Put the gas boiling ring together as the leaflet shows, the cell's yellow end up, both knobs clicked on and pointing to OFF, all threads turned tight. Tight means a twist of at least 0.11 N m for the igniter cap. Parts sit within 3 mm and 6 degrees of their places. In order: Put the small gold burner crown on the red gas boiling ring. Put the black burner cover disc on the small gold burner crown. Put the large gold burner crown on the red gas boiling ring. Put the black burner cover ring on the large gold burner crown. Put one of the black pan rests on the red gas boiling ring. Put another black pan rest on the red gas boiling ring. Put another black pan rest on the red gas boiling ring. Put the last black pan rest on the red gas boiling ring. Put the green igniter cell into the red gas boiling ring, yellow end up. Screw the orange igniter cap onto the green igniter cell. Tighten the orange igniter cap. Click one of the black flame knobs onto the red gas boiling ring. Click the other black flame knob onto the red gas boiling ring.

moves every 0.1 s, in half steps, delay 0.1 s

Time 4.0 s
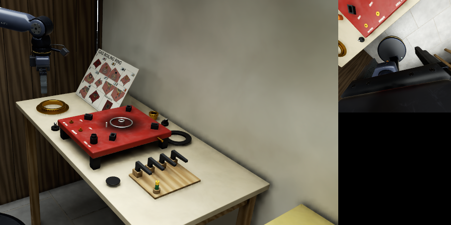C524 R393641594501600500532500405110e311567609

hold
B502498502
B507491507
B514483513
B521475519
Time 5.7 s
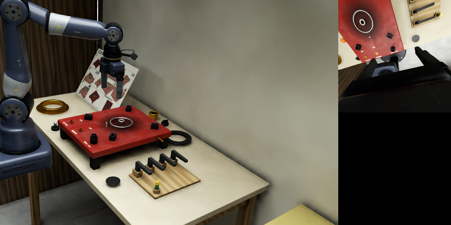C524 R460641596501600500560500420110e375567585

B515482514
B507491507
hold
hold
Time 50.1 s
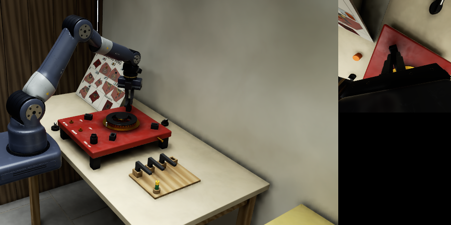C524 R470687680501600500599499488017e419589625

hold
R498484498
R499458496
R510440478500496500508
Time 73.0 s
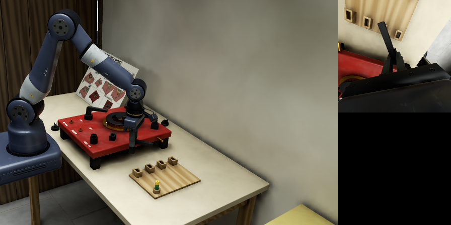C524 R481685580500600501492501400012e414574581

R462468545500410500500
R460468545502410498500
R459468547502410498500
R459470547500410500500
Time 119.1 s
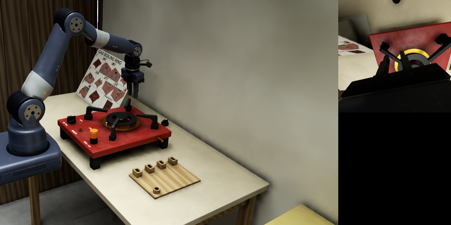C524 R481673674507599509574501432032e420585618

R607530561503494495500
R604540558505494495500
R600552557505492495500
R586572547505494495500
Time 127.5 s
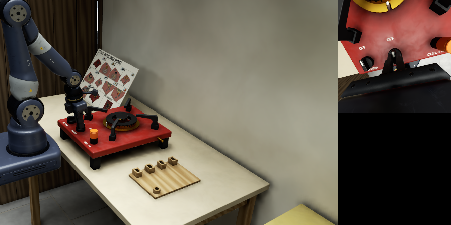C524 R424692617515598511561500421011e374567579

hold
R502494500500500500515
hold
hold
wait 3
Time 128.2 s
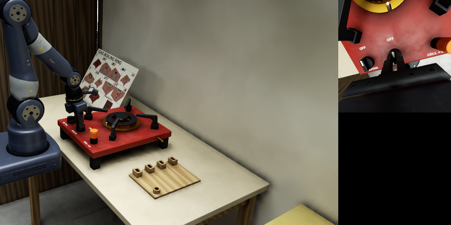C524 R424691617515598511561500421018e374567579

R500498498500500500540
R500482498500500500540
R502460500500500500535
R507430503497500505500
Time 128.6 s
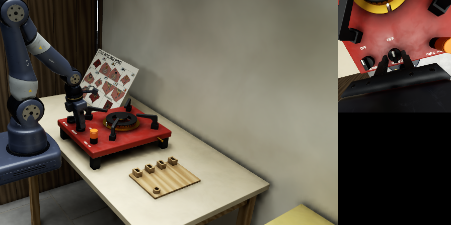C524 R424689617515598511561500421044e372567577

R514408507493500508500
R523402514490500512500
R528406517487500517500
R528426517487500517500
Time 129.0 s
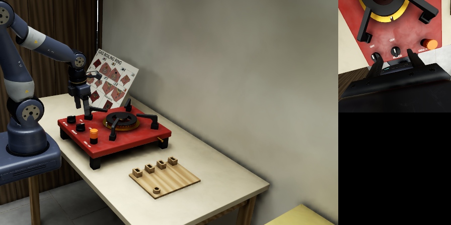C524 R428668619508599506561500421070e365569572

R523454512490500512500
R514476507495500507500
hold
hold
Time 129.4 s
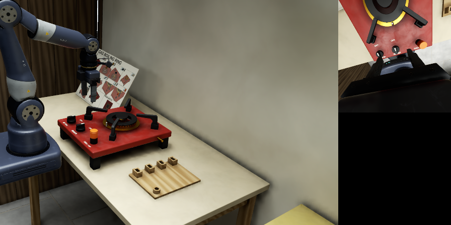C524 R432659621501600501561500421070e368568575

hold
hold
hold
hold
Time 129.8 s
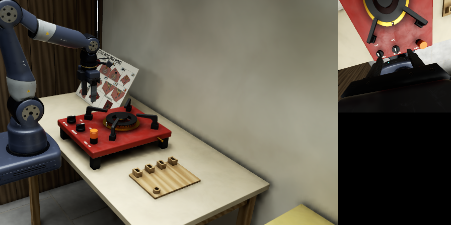C524 R431659621501600501561500421070e368568575

hold
hold
hold
hold
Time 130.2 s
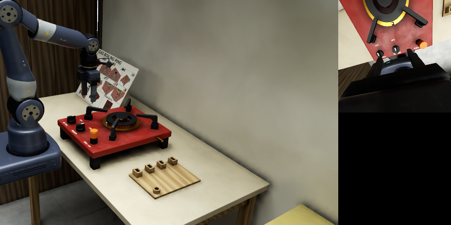C524 R431659621501600501561500421070e368568575

done
